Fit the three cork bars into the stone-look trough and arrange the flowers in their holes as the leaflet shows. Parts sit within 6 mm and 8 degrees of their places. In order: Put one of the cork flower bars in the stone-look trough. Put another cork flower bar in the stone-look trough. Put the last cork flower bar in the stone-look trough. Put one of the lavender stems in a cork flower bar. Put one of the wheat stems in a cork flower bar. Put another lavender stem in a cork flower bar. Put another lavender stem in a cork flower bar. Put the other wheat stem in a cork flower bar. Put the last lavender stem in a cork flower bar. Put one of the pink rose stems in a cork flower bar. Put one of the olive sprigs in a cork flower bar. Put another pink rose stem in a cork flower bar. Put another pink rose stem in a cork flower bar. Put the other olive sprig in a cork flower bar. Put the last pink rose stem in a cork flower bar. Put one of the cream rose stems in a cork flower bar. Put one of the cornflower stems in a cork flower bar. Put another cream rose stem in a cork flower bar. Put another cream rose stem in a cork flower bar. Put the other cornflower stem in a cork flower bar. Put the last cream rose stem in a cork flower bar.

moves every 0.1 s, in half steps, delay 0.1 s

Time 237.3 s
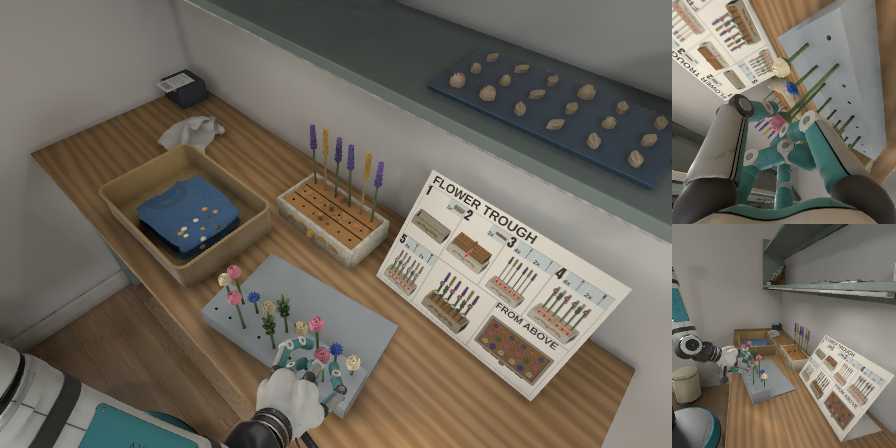C549 R498668317537550578410500543043t500476647i489503616m519526647r481526647l521507590e415555277

R503498508
R501498504
hold
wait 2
Rt500504500m499498500r502498500
Rm498497500
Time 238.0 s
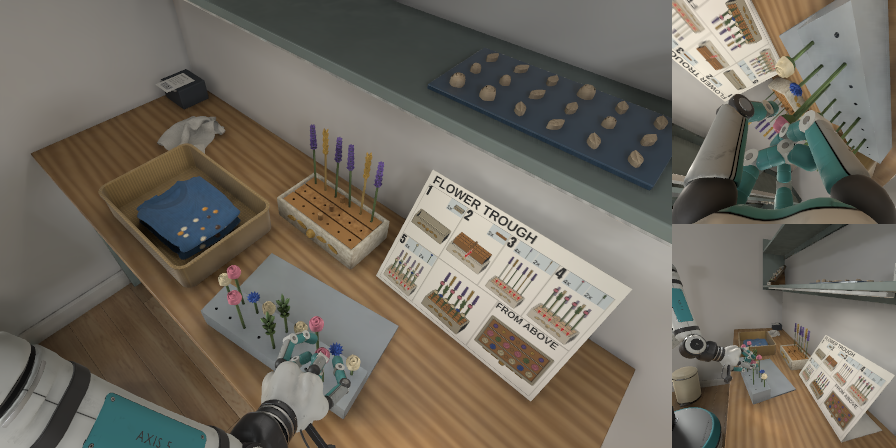C549 R499668319537550578410500543043t500476647i489503616m519526647r481526647l521507590e415555277

Rt500505500m498497500r502497500
Rt500505500m498496499r502497500
Rt500505500m497496499r502497500
Rt500505499m497496499r502497499
Rt500505499m497497499r503496499
